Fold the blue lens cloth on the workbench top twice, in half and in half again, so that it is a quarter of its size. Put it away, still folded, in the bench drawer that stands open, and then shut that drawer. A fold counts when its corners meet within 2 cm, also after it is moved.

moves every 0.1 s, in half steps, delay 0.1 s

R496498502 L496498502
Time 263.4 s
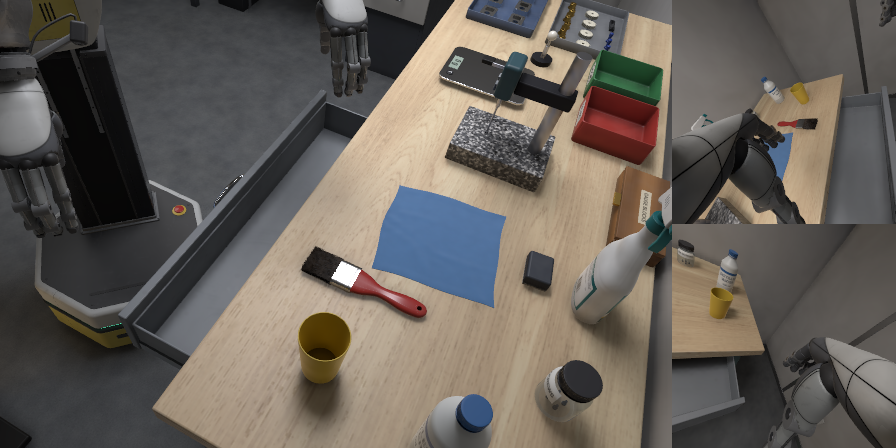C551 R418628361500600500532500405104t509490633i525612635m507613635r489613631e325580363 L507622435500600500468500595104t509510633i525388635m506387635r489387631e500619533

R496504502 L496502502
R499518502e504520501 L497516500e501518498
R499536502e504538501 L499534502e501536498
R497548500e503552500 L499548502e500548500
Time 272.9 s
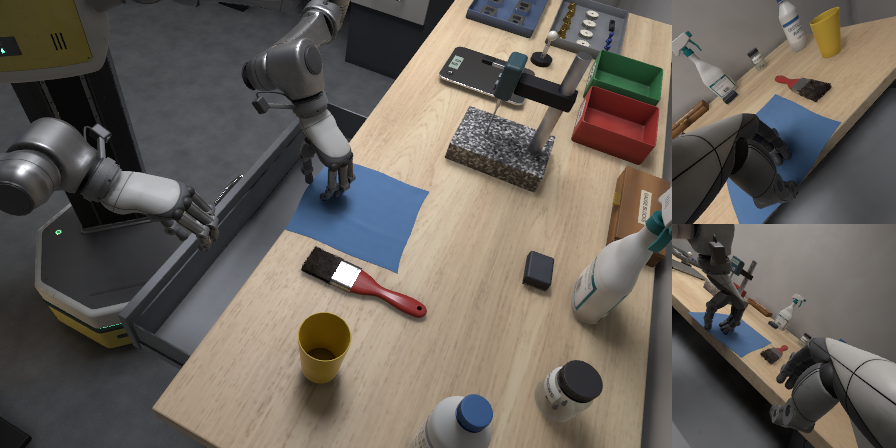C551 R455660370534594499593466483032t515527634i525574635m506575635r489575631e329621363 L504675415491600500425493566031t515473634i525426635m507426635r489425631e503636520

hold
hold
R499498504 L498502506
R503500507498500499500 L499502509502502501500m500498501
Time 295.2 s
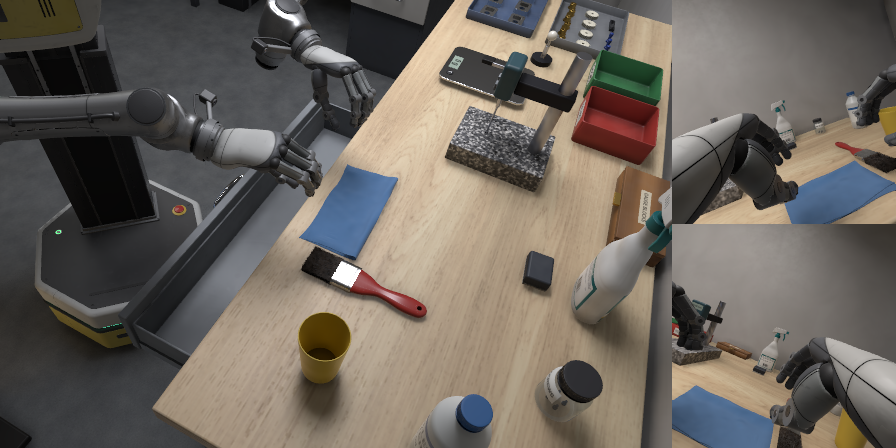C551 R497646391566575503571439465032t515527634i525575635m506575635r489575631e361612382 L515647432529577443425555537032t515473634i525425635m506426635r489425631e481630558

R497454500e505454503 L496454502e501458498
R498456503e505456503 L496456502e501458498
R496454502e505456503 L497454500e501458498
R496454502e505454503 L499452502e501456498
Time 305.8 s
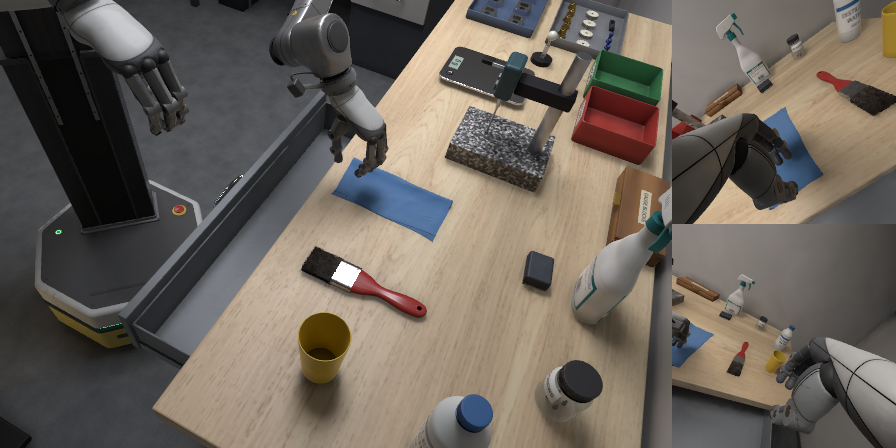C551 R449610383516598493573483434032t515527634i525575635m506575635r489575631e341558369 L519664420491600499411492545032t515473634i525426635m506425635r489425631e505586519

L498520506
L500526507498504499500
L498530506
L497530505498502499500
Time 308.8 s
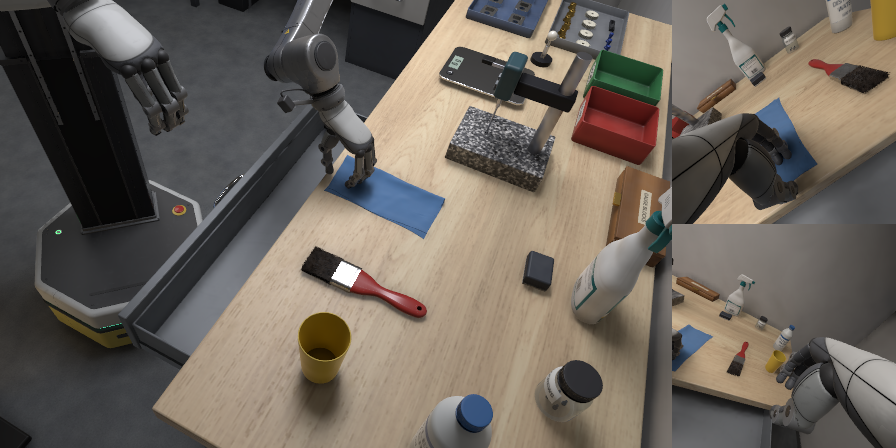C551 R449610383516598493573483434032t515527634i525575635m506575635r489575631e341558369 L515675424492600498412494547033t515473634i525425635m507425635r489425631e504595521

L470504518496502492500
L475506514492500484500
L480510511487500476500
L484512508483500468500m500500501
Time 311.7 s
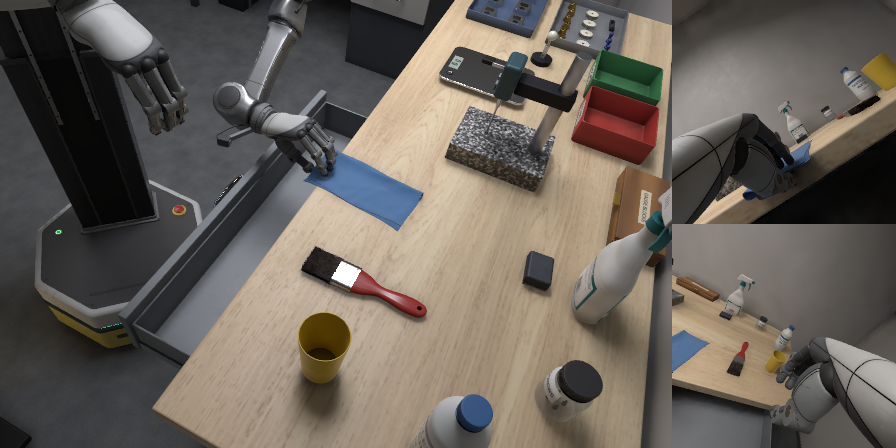C551 R449610383516598493573483434032t515527634i525575635m506575635r489575631e341558369 L506679429565565460443576530013t516463634i525436636m506433635r489436631e484631533

L494492501t503474490i498517494m500506497r500505500
L493486503498502499500t503474489i498517494m500506497r500505500
L493484503t501484493i498513495m500504498
L496484502t501486494r500502500
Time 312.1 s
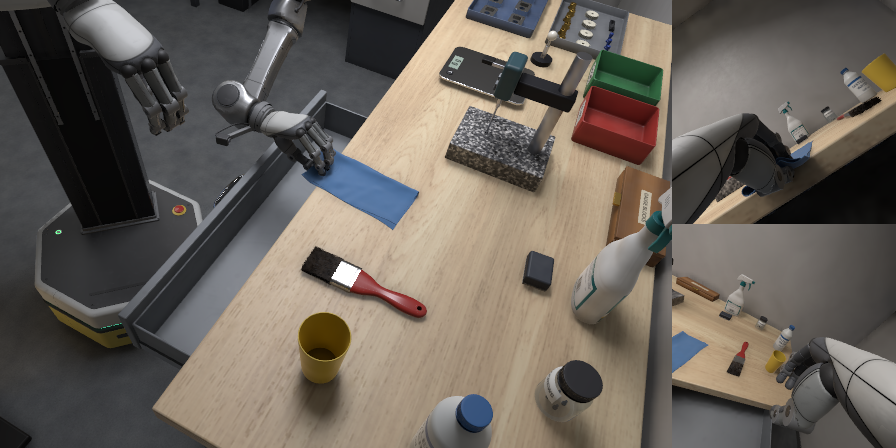C551 R449610383516598493573483434032t515527634i525575635m506575635r489575631e341558369 L505677429565564459443577530000t518453632i526439635m506439633r489441631e485631533

L496486502t501487495i497512496m499500500
L497488500t500488495
L500488500503500502500t500489496m500500501r500501500
L507486497504500508500t501488496
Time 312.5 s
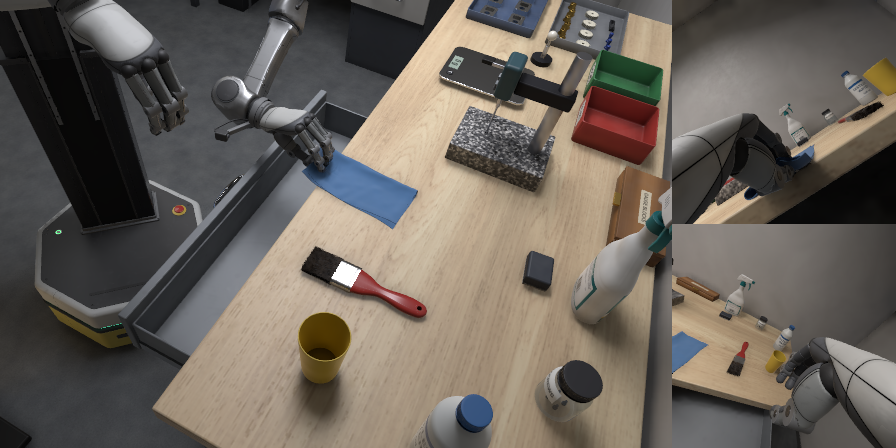C551 R449610383516598493573483434032t515527634i525575635m506575635r489575631e341558369 L505675429565564459443577530000t518453632i525439636m506440633r489442631e485630534

L516478492508500516500t501488496r500501500
L525470486513502524500t501488496r500501500e535448493
L532462479519504533500t501488496m500501500r500501500e546426486
L540456474522504538500t501489496r500501500e552408482
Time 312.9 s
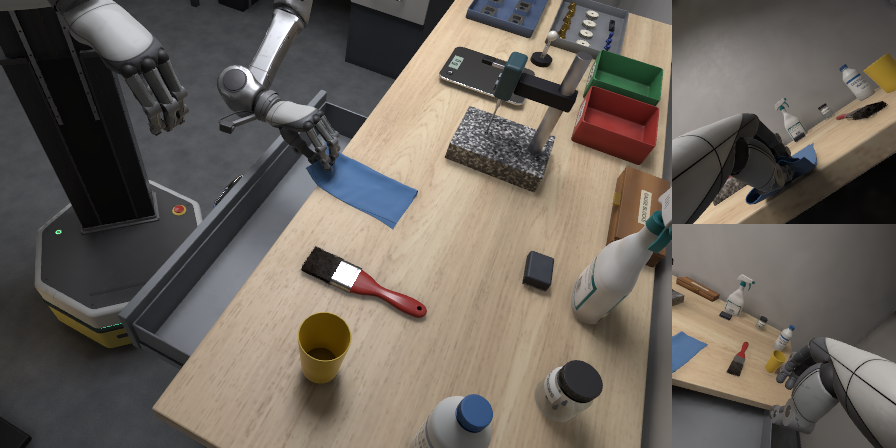C551 R449610383516598493573483434032t515527634i525575635m506575635r489575631e341558369 L509671427555575463434566536000t518453633i525439636m506440634r489443631e492620533

L548452470526504543500t501488495r500501500e553394474
L551452470527504546500t501488495i498514495m500501499r500501500e550384464
L552456468528504547500t501488495e544382458
L552460468529504545500t501488495e535392454
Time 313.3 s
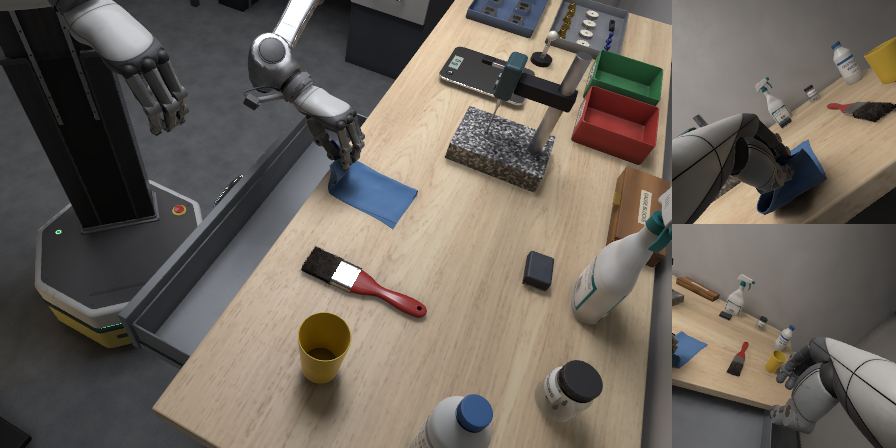C551 R449610383516598493573483434032t515527634i525575635m506575635r489575631e341558369 L518664421528593477420536548000t518452633i526439636m506440634r489444631e502597527

L553472466529504545500t501488495m500501500e528414444
L553486466529502545500t501488495
L555506468528502544500t501488495
L555520468528504544500t501488495
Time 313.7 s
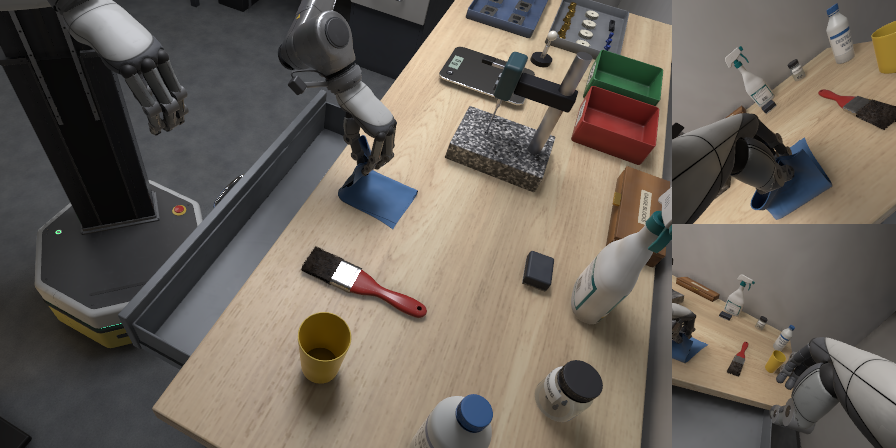C551 R449610383516598493573483434032t515527634i525575635m506575635r489575631e341558369 L527660416500600495416503553000t518453633i527440636m506440634r489445631e506585519

L552532468527504541500t501488495
L549534469527504538500t501488495
L544534469525504534500t501488495
L537530472519504528500t501488495
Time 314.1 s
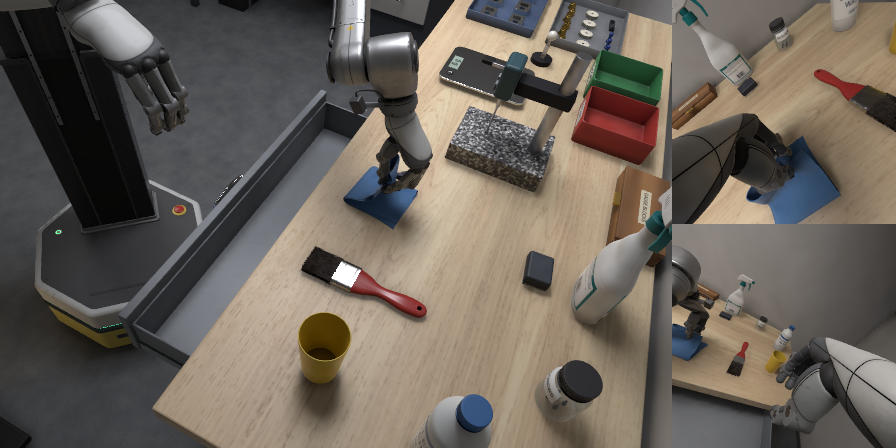C551 R449610383516598493573483434032t515527634i525575635m506575635r489575631e341558369 L538666410470595514421468553000t518453633i527440636m506441634r489445631e508591501

L528526478515504520500t501488495
L523520485511504512500t501488495
L516512492508502506500t501488495
L508506496503500502500t501488496
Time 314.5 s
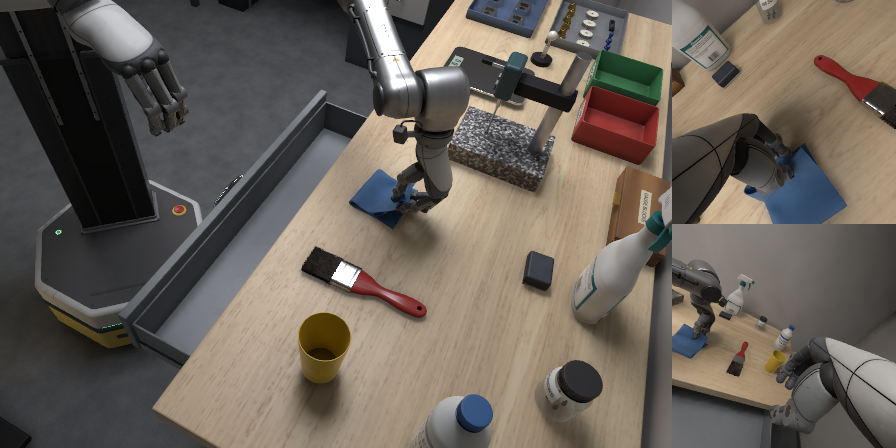C551 R449610383516598493573483434032t515527634i525575635m506575635r489575631e341558369 L544671405455586525430449550000t518453633i527440636m506441634r489445631e506598483

Lt501488496
Lt501488495r500501500
Lt501488495m500501500
Lt501488495
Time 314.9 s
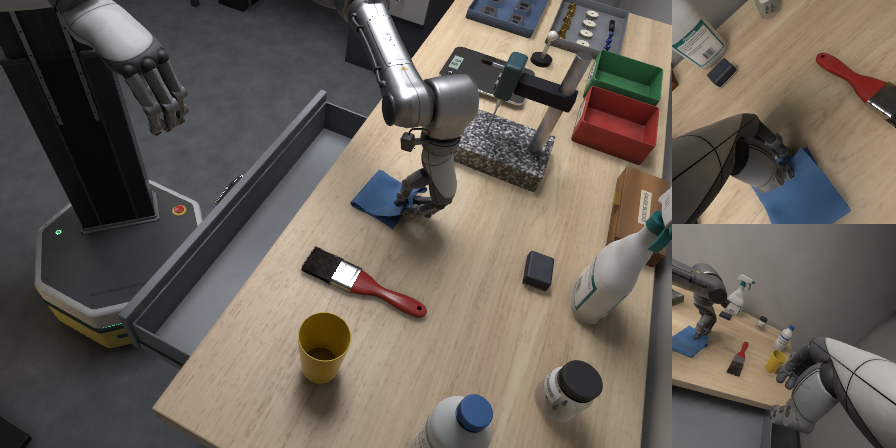C551 R449610383516598493573483434032t515527634i525575635m506575635r489575631e341558369 L545672404454585526431447550000t518453633i527440636m506441634r489445631e505600479

Lt501488495
Lt501488495
Lt501488495
L494492505500500497500t501487495
L489486509497500493500t501487495
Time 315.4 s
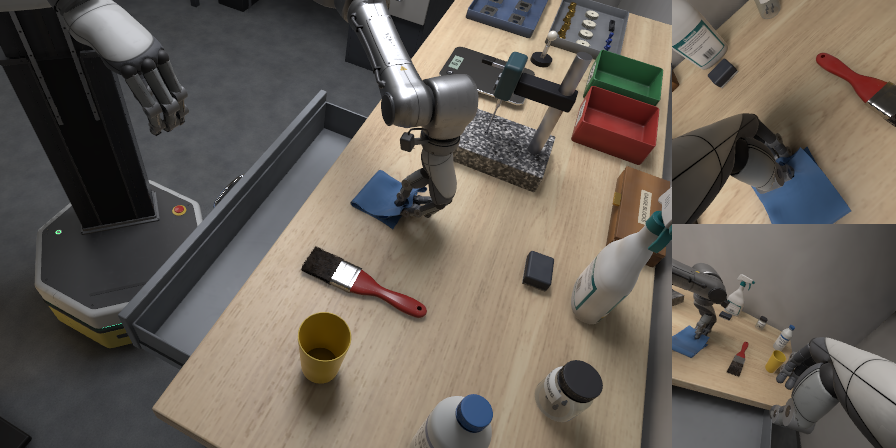C551 R449610383516598493573483434032t515527634i525575635m506575635r489575631e341558369 L545672404454585526431447550000t518453633i527440636m506441634r489445631e505600479

L481478513494500488500t501488495
L476474517490498486500t501488495
L476478517491498489500t501488495
L481488513495498497500t501488495
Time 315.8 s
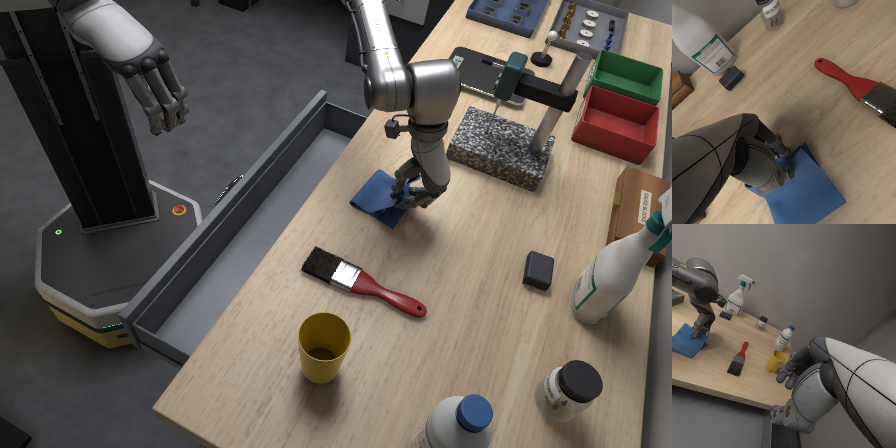C551 R449610383516598493573483434032t515527634i525575635m506575635r489575631e341558369 L542668407462590521426457552000t518453633i527440636m506441634r489445631e507595491

L492504504502498504500t501488495
L502514497508498510500t501488495
L507518493508500513500t501487495
L507516493508500510500t501487495
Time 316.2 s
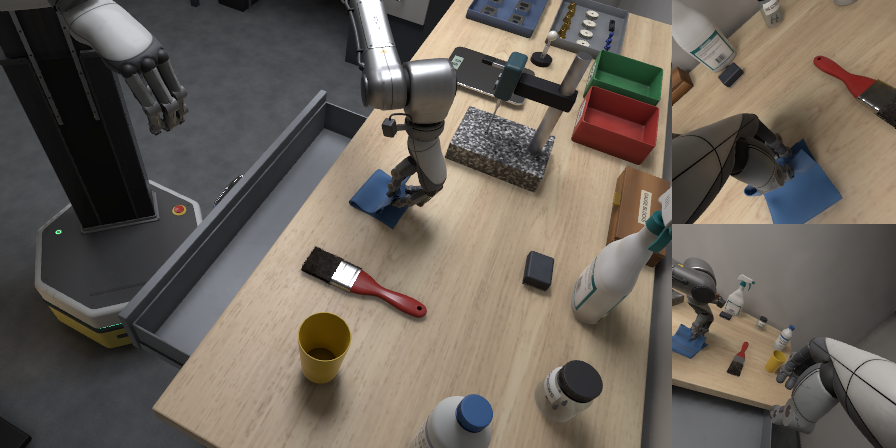C551 R449610383516598493573483434032t515527634i525575635m506575635r489575631e341558369 L541670407458588523427452550000t518453633i527440636m506441634r489445631e507596489

L505510496505500506500t501488495
L501504498502500504500t501488495
Lt501488495
Lt501487495
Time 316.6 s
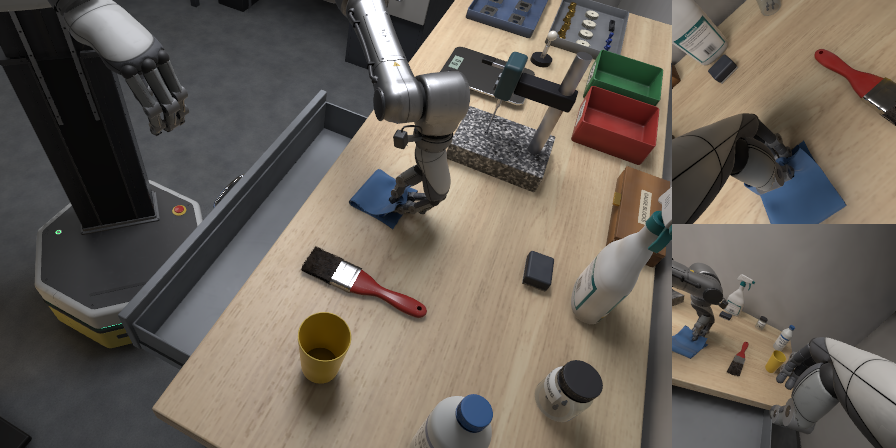C551 R449610383516598493573483434032t515527634i525575635m506575635r489575631e341558369 L543672406453585526430447548000t518453633i527440636m506441634r489445631e506599483

L499498502501500498500t501487495
Lt501488495
Lt501488495
L496496502t501488495
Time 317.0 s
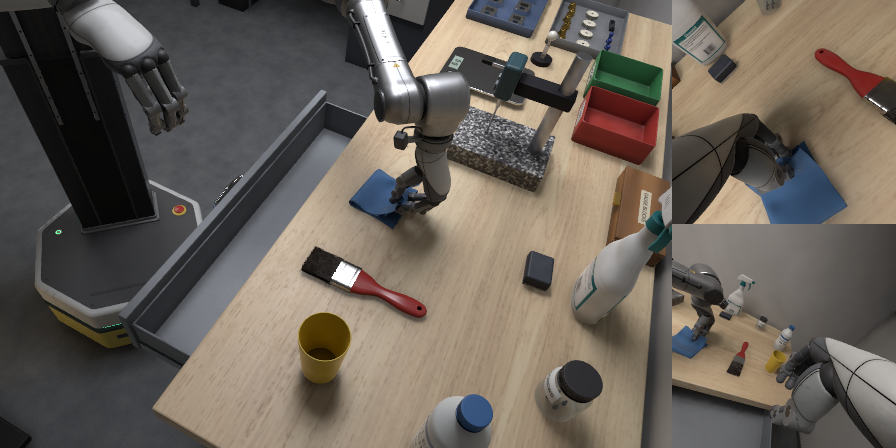C551 R449610383516598493573483434032t515527634i525575635m506575635r489575631e341558369 L543673405454585526430447548000t518453633i527440636m506441634r489445631e505599482

Lt501489496i496512496r500499500
Lt499499498i498503498m500495500r500492501
Lt497513501i498492499m500488501r500488500
L499496502t497520501i499486499m500485501r500485500
L500494500t497520501i500485500r500491499
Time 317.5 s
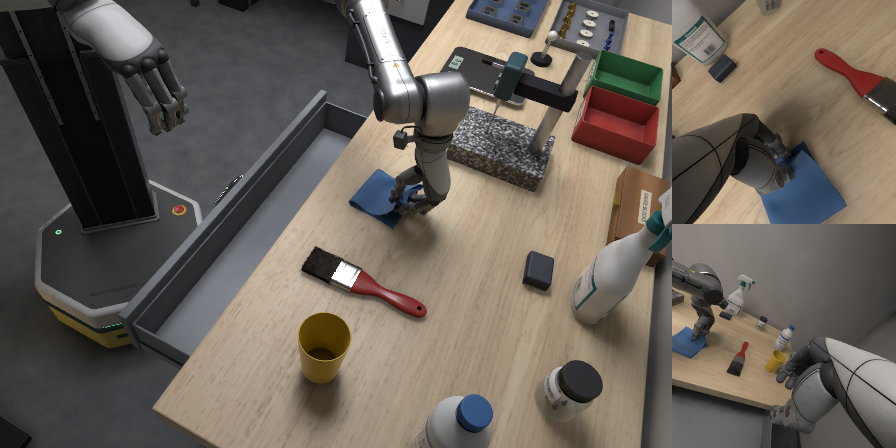C551 R449610383516598493573483434032t515527634i525575635m506575635r489575631e341558369 L543673406454585526430447548002t518455633i525439635m506436634r489439632e505599483

L501492498t498511501i500491501r500491500
L503490495498500499500i500498500r500494500
L505488496497500498500
L505484496496500495500t500499500
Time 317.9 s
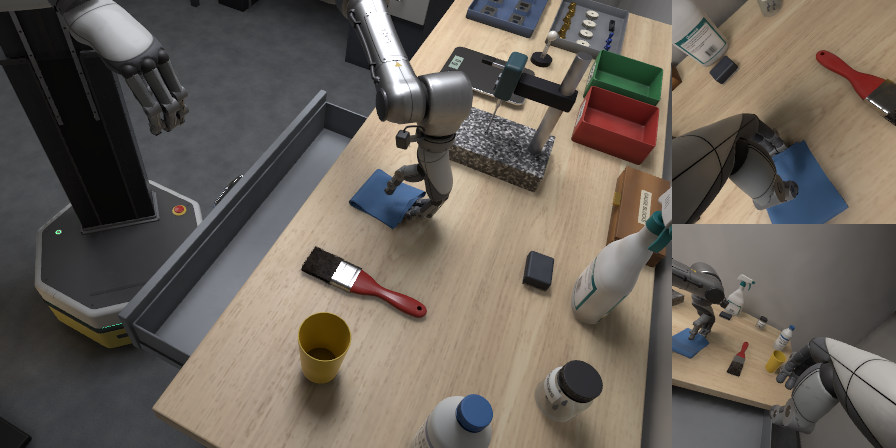C551 R449610383516598493573483434032t515527634i525575635m506575635r489575631e341558369 L544672405454585526430447548033t515474634i525425636m506425635r489426631e505599482

L505478496492498490500
L504472498489498485500
L497466505485498480500
L485462514483498476500
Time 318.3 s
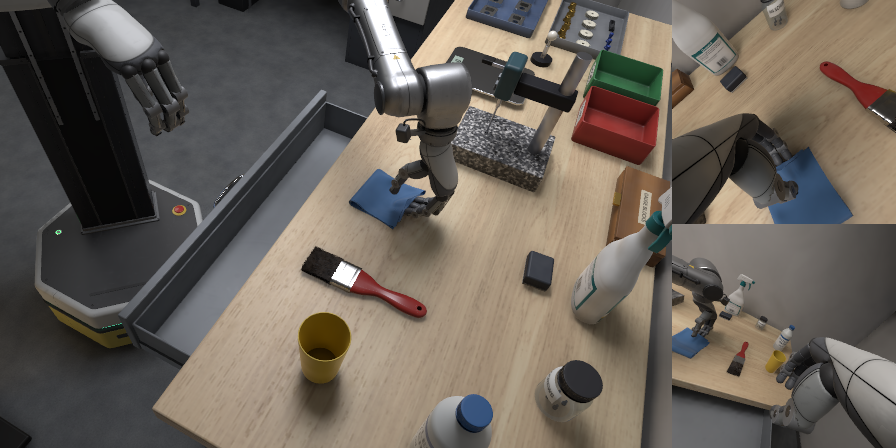C551 R449610383516598493573483434032t515527634i525575635m506575635r489575631e341558369 L546668404460589521426455550032t515473634i525426635m506425635r489425631e506597485

L471462524482496473500
L459466534482496473500
L444478544483496476500
L438488549483498478500
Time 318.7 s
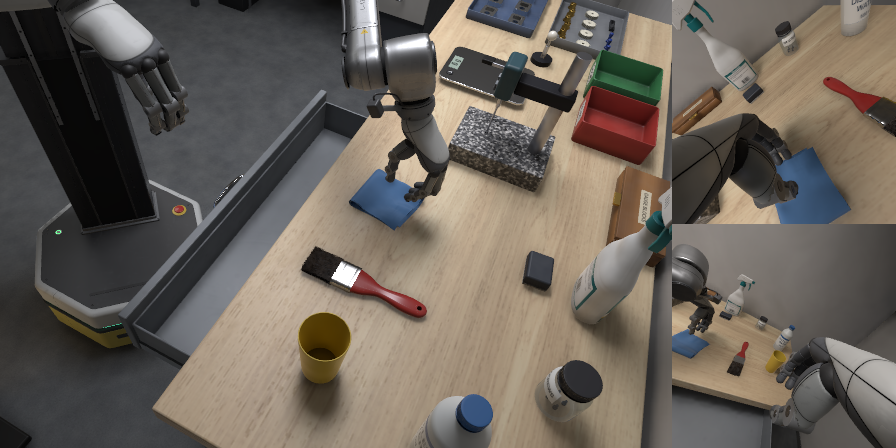C551 R449610383516598493573483434032t515527634i525575635m506575635r489575631e341558369 L542662407477597510418475552032t515473634i525426635m506425635r489425631e508590501

L441498549487500484500e495462560
L451500541492500490500
L465502529495500494500
L478502517
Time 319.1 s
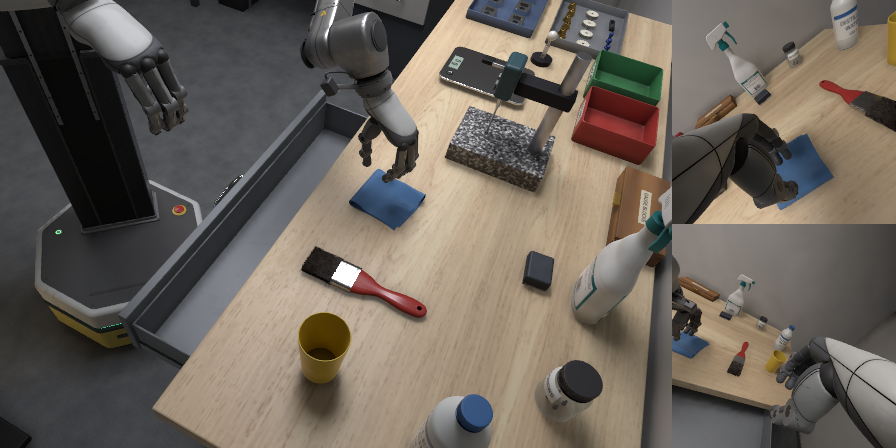C551 R449610383516598493573483434032t515527634i525575635m506575635r489575631e341558369 L531660416490599501416491553032t515473634i525426635m506425635r489425631e506581515

hold
L497498505
hold
hold
